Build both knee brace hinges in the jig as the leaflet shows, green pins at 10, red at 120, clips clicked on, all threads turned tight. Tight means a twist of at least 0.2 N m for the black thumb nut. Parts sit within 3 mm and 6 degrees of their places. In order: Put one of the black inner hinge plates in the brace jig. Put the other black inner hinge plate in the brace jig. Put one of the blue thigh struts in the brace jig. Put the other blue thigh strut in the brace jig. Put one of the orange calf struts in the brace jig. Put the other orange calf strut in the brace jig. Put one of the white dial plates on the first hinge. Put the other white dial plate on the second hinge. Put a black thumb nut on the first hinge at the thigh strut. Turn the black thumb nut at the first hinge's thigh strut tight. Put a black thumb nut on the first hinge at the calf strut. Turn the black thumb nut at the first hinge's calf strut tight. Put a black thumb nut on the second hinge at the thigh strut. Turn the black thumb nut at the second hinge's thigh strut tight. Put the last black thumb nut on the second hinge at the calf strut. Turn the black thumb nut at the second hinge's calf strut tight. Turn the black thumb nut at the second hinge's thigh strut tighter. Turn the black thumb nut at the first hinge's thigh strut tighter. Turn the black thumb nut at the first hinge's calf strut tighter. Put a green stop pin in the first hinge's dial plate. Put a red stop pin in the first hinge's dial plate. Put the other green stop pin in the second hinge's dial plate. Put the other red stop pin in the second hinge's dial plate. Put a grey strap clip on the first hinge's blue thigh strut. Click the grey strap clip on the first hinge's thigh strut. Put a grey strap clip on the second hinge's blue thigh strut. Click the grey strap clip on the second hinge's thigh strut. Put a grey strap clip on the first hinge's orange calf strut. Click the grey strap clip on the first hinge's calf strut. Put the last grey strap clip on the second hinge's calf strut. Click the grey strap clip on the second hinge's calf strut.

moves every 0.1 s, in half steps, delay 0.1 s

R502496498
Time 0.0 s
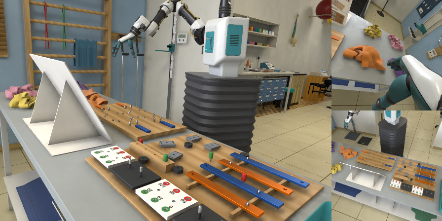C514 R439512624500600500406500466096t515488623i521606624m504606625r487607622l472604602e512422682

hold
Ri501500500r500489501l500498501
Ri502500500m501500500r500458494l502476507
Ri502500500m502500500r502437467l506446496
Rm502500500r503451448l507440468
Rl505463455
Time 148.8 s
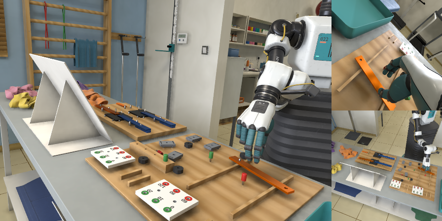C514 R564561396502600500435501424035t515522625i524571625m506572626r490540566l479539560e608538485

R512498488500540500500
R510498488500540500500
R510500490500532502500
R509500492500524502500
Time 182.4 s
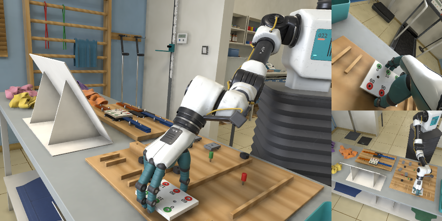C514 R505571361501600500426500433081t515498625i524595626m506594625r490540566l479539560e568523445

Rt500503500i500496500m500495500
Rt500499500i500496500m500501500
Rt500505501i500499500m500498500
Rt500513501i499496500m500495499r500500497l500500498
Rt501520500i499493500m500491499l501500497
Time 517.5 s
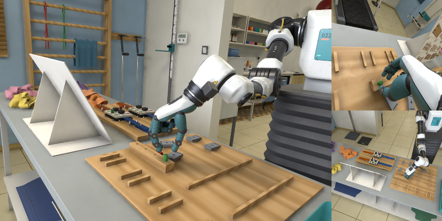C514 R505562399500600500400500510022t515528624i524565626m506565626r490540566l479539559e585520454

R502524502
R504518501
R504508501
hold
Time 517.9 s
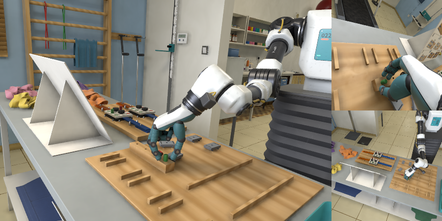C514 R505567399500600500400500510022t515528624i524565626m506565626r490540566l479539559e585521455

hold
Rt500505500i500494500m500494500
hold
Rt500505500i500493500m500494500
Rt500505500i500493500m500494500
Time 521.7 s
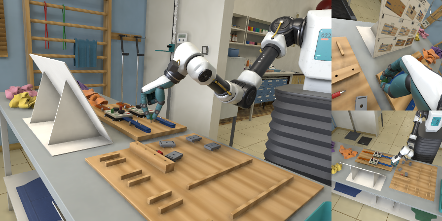C514 R491553448500600499405500531002t515537624i524553626m506555626r490542556l478541551e576536482

R473496609502514502500
R473496609502514500500
R471494609500514500500
R471496611500514500500
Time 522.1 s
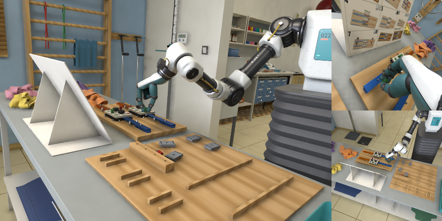C514 R485553470500600500408500540002t515537624i524553626m506555626r490542556l478541551e569537500

R473496609500514500500
R473496609502514500500
R471494609500514500500
R471494609500514500500
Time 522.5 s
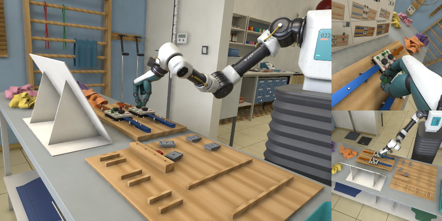C514 R479553491500600500413500549002t515537624i524553626m506555626r490542556l478541551e564533521

R473494609500514500500
R475496606500514500500
R481506585500512502500
R486518559500508502500
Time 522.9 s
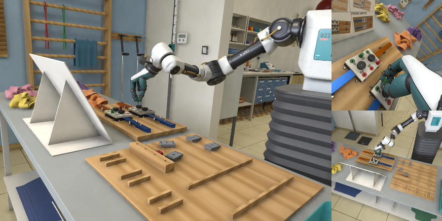C514 R473553513500600499418500557002t515537624i524553626m506555626r490542556l478541551e560522543

R495530529
R498532511
R502524500502500500500
hold
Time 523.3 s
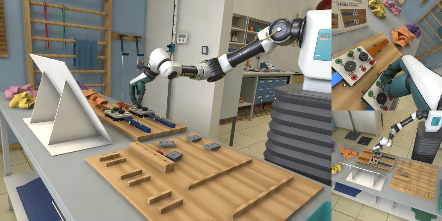C514 R472559518500600500419500559002t515537624i524553626m506555626r490542556l478541551e561519548

hold
hold
R502498500502500502500
R503500495509500503500
R505502493511500502500
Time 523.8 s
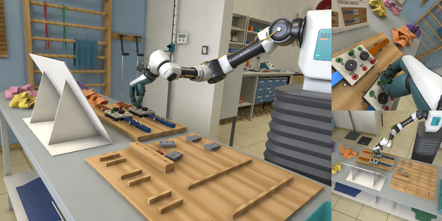C514 R472560518499600501419499559002t515537624i524553626m506555626r490542556l478541551e562522545

R505504493
R504506497502500502500
R502508500
R502510502
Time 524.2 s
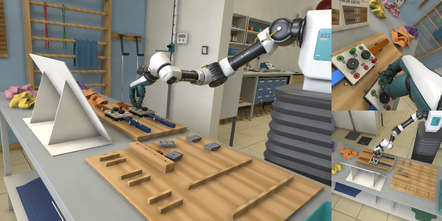C514 R472561517498600505419496559002t515537624i524553626m506555626r490542556l478541551e562525543

R502510502
R502506500
Rt500509497m500494497r500501500l500501500
hold
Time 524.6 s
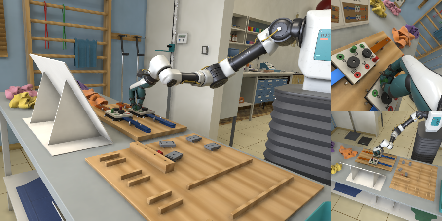C514 R472564518498600505419495559002t515537624i524553626m506555626r490542556l478541551e563526542

hold
Rt500505498i499497499m500496498
Rt500501500i500499500m500499500
Rt500498500i500502500m500502500
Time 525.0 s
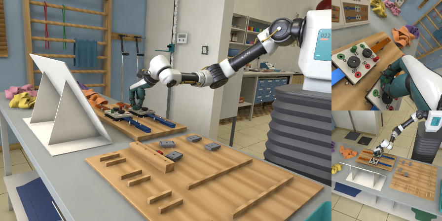C514 R472564518498600505419495559003t515536624i524553626m506555625r490543556l478542551e563526542

Rt500497500i500504500m500504500
Rt500492500i501513501m500510500r500499501l500499501
Rt500492500i500512500m500510500r500498504l501498505
Rt500497500i499507499m500505499l500499503
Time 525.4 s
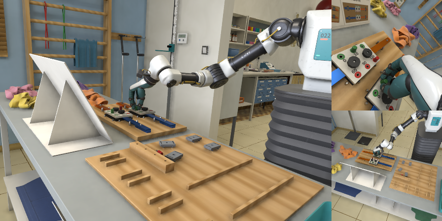C514 R472564518498600505419495559017t515530624i525562626m506562626r490542557l478541552e563526542

Ri499501499r500499506l501499505
R502494500m500499500l501499504
R502488500r500500504
R504472497t500488500i500511500m501511500l500500502
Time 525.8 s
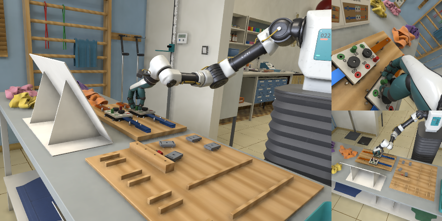C514 R472564518498600505419495559021t515529624i524565625m506565625r490540563l479540557e563526542

R506450491500496500500t500476500i500523500m501523500r500500502
R515444469500488500500m500521500l500500501
R527464436500476500500
R538486410498466498500t500496500
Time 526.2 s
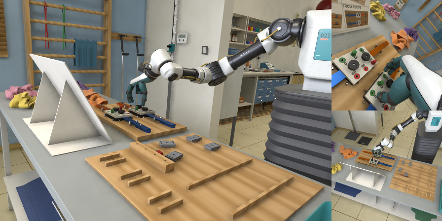C514 R473557515498600505417495556060t515509624i524585626m507585625r490540566l479539559e562523544

R542496395498462498500m500501500
R543496389498460498500
R543498389500460498500
R543498389498458498500
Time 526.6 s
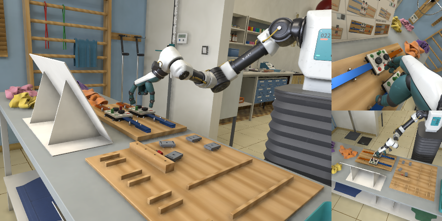C514 R480555496498600504406496534068t515505624i524588625m506588625r490540566l479539559e565531535

R543498391498458498500
R543498392498458498500
R543496391498458500500
R543496391498458500500
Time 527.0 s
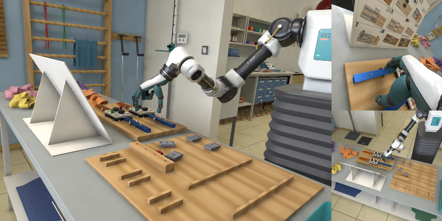C514 R488555474498600502400498506068t515505624i524588625m506588625r490540566l479539559e570539520

R545496390498458498500
R543496391500460498500
R543496391500460498500
R543496391500460498500
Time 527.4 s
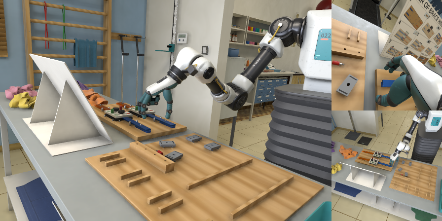C514 R496555452498600501403499477068t515505624i524588625m506588625r490540566l479539559e576543503

R543496392498458498500
R539502403498464498500
R531516427498472498500
R520530456500484498500
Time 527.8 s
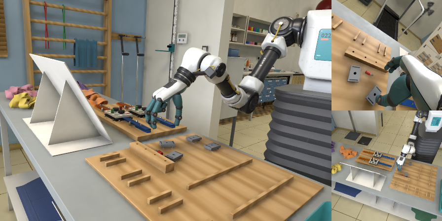C514 R505556428499600500414500450068t515505624i524588625m506588625r490540566l479539559e583542485

R509538482500492500500
R503534495
hold
hold
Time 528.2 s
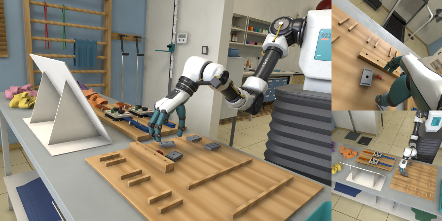C514 R507563424500600501417500445068t515505624i524588625m506588625r490540566l479539559e585543484

hold
R504498501
R502500502
R502512502498500500500
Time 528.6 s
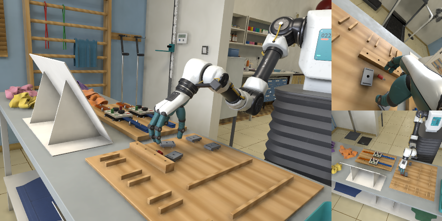C514 R507564424500600500417500445068t515505624i524588625m506588625r490540566l479539559e585543485

R502526502
R502534502
R502530500
R504524499
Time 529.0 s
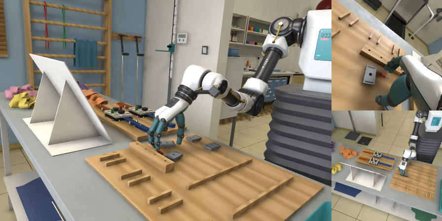C514 R506570425500600500417500445068t515505624i524588625m506588625r490540566l479539559e586544486

R504522499
R507512503
R509510506
R512504508
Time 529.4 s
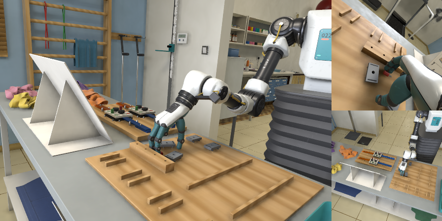C514 R507573425499600499417499445068t515505624i524588625m506588625r490540566l479539559e587545487

R514494512
R519494515
R519494515
R519496513
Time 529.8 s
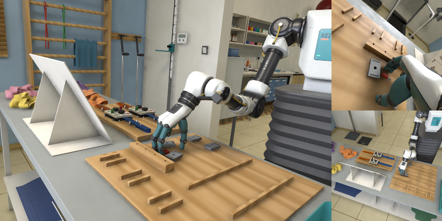C514 R510573428500600499417499445068t515505624i524588625m506588625r490540566l479539559e590547490

R516498511
R514498510
R512496508
R509496506
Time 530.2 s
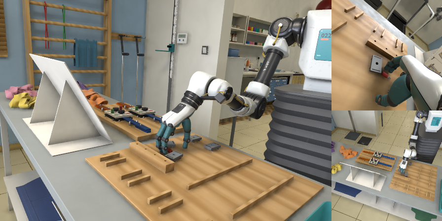C514 R513573430500600500417500445068t515505624i524588625m506588625r490540566l479539559e592549492

R509494504
R504494501
R502488498
R497480496
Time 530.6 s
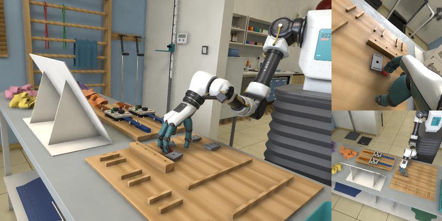C514 R513573430500600500417500445068t515505624i524588625m506588625r490540566l479539559e592549492

R497470496
R500456498
R502446500
R502458500
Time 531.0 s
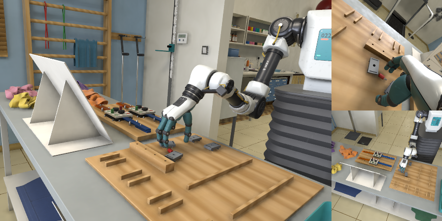C514 R513567429500600500417500445068t515505624i524588625m506588625r490540566l479539559e590548491

hold
hold
hold
hold
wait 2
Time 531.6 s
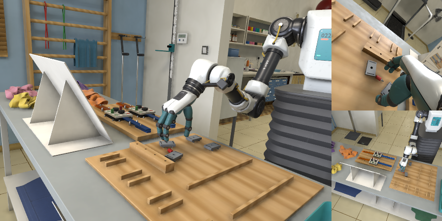C514 R513563429500600500417500445068t515505624i524588625m506588625r490540566l479539559e589547490

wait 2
Ri499501500
Rt500496501i498505501m499490498
Rt500490500i495511500m499469484
Rt500486499i493514499m499461465
Rt501487498i494511498m501470455
Ri498506498m501487469
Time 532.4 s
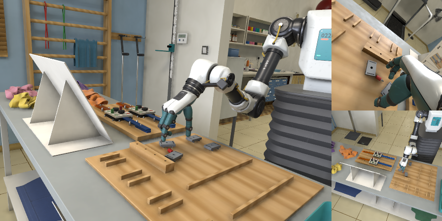C514 R513563429500600500417500445067t515496625i519600625m505557607r490540566l479539559e589547490

Ri498502499m501497490
Rt500499500m500499495
hold
hold
